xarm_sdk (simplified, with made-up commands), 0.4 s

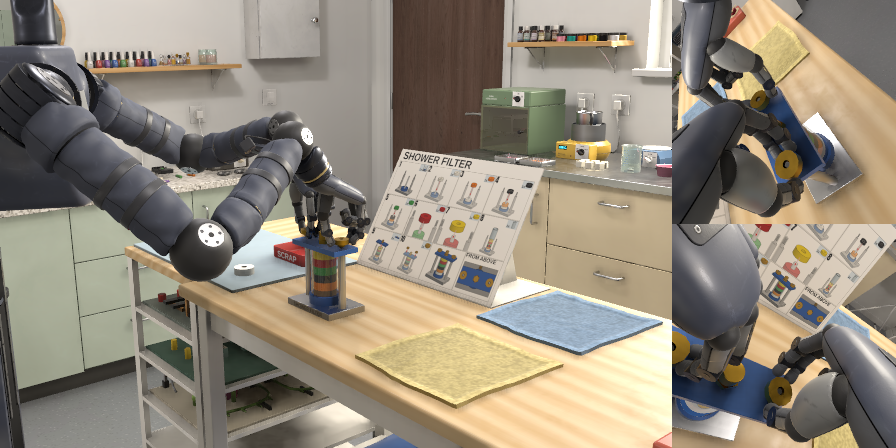R 576 -47 1005, 0 0 -100, 96 29 0, 28, tips 15 25 124, 23 69 125, 6 68 125, -10 40 65, -22 39 58. L 527 52 1003, 0 1 -100, -37 93 1, 25, tips 15 -27 124, 24 -67 125, 7 -67 126, -9 -40 65, -21 -39 59. Base. Camera 290 -1450 1370, 19 96 -23, 98 -20 -2
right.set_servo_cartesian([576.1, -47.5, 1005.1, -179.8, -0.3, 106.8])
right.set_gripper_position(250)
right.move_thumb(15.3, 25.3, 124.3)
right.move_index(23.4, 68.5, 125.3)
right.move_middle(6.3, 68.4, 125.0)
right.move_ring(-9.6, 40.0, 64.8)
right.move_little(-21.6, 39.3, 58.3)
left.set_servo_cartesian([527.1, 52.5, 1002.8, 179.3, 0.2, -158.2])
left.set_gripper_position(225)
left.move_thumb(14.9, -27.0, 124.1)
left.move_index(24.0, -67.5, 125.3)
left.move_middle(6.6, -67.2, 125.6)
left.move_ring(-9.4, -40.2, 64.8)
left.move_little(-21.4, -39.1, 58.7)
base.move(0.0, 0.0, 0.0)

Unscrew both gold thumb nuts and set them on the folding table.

right.set_servo_cartesian([576.5, -46.6, 1004.9, -179.9, 0.2, 91.4])
right.set_gripper_position(50)
right.move_thumb(17.8, 49.7, 116.6)
right.move_index(22.4, 57.2, 122.3)
right.move_middle(5.5, 56.0, 120.9)
right.move_ring(-9.5, 40.5, 60.2)
right.move_little(-20.6, 40.3, 55.3)
left.set_servo_cartesian([527.7, 52.6, 1004.0, 179.9, 0.0, -173.6])
left.set_gripper_position(57)
left.move_thumb(17.2, -49.5, 116.7)
left.move_index(22.2, -56.8, 122.0)
left.move_middle(5.3, -57.4, 120.8)
left.move_ring(-9.5, -40.3, 62.6)
left.move_little(-20.4, -39.1, 56.6)
base.move(0.1, 0.0, 0.0)
